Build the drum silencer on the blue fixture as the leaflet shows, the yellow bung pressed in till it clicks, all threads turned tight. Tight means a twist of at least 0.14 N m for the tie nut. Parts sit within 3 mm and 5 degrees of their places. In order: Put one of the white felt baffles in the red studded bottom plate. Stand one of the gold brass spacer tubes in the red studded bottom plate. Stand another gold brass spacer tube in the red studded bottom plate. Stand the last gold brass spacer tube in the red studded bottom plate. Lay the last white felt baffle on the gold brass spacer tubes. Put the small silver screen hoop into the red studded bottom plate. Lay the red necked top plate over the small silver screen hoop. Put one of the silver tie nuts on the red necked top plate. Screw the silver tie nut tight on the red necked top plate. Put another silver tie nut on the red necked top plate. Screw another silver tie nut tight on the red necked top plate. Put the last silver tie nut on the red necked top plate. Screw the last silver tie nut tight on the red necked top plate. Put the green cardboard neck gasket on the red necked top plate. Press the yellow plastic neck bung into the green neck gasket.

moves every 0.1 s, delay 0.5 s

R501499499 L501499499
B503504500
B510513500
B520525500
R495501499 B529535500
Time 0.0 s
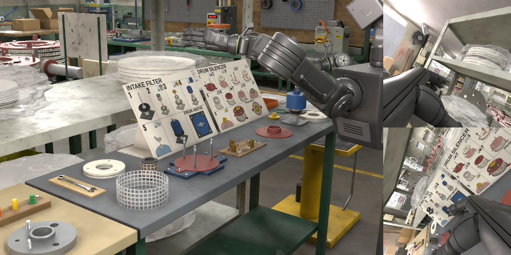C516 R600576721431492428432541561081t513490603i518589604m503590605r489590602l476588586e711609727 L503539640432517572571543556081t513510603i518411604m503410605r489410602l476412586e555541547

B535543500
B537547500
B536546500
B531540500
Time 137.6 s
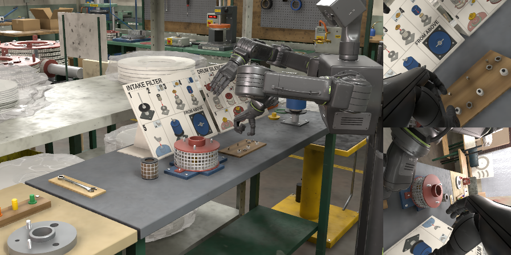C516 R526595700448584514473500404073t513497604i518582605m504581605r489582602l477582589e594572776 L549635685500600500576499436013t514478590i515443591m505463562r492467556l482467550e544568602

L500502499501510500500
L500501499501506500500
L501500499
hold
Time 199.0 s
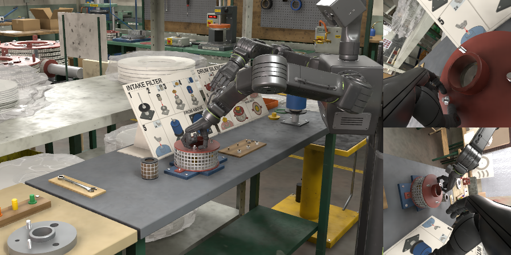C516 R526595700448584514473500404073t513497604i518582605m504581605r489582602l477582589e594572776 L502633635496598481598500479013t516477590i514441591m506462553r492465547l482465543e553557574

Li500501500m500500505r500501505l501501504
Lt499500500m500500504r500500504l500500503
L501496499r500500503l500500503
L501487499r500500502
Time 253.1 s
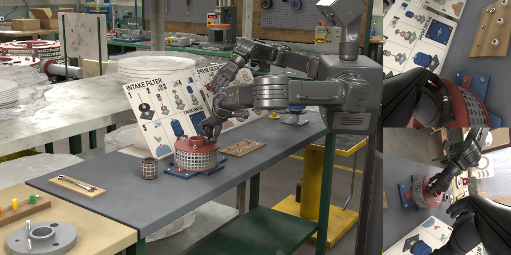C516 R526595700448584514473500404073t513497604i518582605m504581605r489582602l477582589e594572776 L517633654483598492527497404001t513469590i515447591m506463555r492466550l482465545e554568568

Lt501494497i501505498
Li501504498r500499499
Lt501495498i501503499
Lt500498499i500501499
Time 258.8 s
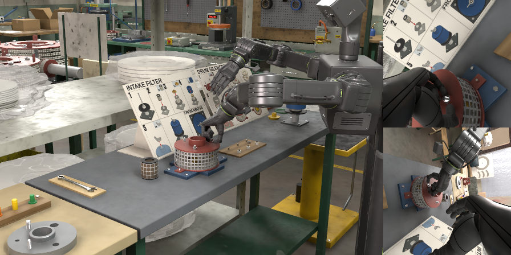C516 R526595700448584514473500404073t513497604i518582605m504581605r489582602l477582589e594572776 L517633654490598484582499443008t514475591i515446591m506464562r492466555l482467549e550568575

Lm500500497l501500498
L500501499500504499500t503478485i504520486m500500497r500500498l501500498
L500501499500514499500t503478485r500500498
L500501499500524499500m500500497r499500498l500500498
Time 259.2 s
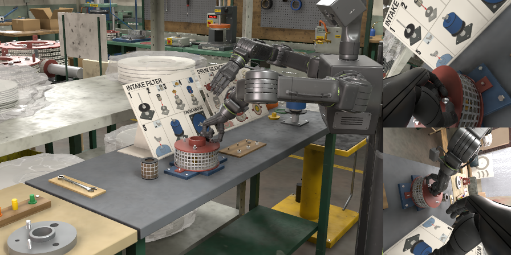C516 R526595700448584514473500404073t513497604i518582605m504581605r489582602l477582589e594572776 L517632655492598482591500459004t515472591i515447591m505464562r492466555l482467550e549567580

L501501499500531500500t503478484r499500498l500500498e509498478
L501501500501535500500
L501501500501536500500i505521485m500500498r500499498l500499498
L501501500500537500500
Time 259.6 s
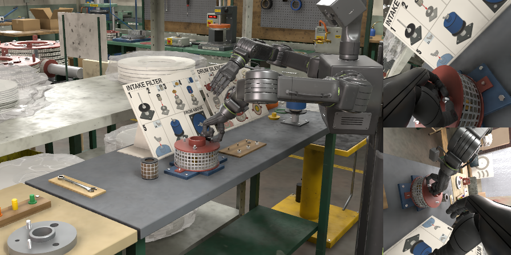C516 R526595700448584514473500404073t513497604i518582605m504581605r489582602l477582589e594572776 L517632655492598482591500459002t515471590i516449590m505464558r492466552l483467547e549567579

L501502500500538500500
L501502500500534500500i505521484m500499499r500499499l500499499e505494492
L502502500501524500500
hold
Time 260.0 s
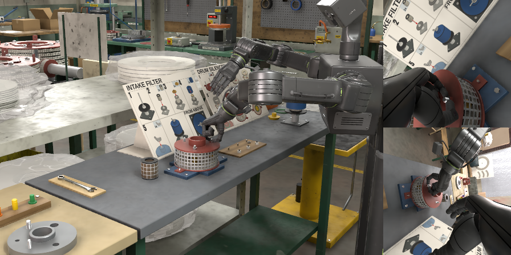C516 R526595700448584514473500404073t513497604i518582605m504581605r489582602l477582589e594572776 L517632655488598485577500436002t517471590i515449591m505464555r491466550l482467545e551567574

hold
Lt498479485r500499499
hold
hold
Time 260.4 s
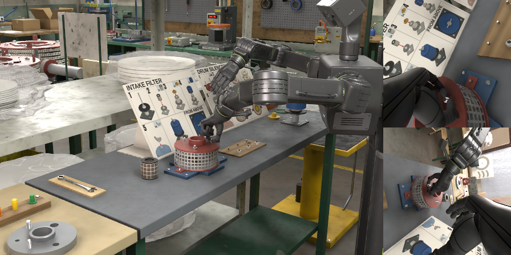C516 R526595700448584514473500404073t513497604i518582605m504581605r489582602l477582589e594572776 L517632655484598490552499414002t518470590i515449591m505464554r492465548l482466544e553565569

L501502500t498486492i503515491
Lt500497499i501503499
Lt500501500i500499500
Lt500502500i499498500
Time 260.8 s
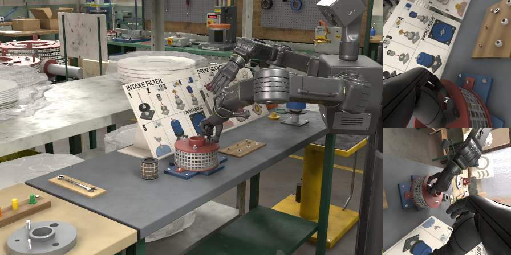C516 R526595700448584514473500404073t513497604i518582605m504581605r489582602l477582589e594572776 L517632655482598493538500407002t519470590i515449591m505463553r492464547l482465543e554564569

Lt500503500i499497500
Lt500503500i499497500
Lt500503500i499496500
Li499496500
hold
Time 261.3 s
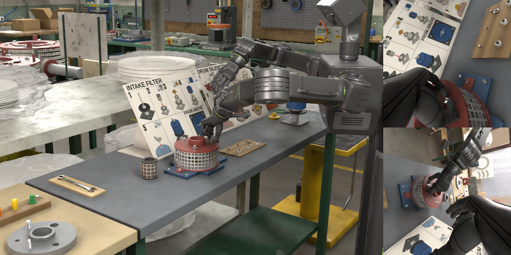C516 R526595700448584514473500404073t513497604i518582605m504581605r489582602l477582589e594572776 L517632655483598493538500407003t519471590i515449591m505463553r492464547l482465543e554564569

L500499499
hold
Li500500501
Lt499501500i500502500m500501503r500502502l500501502
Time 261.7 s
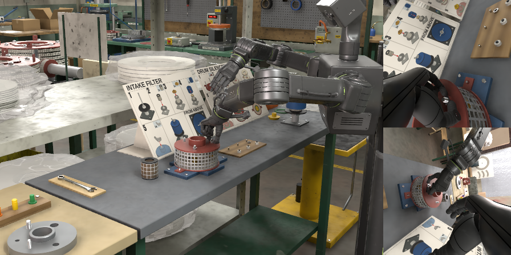C516 R526595700448584514473500404073t513497604i518582605m504581605r489582602l477582589e594572776 L517633655483598493537500407008t519474590i515445591m505463553r492464547l482465543e554565569

Lt497501500i500502500m500500505r500502503l501502502
L500500500m500501505r500502503l501502502
Lm500500504r500500504l501501502
Lt499500500m500500504r500500503l500499503
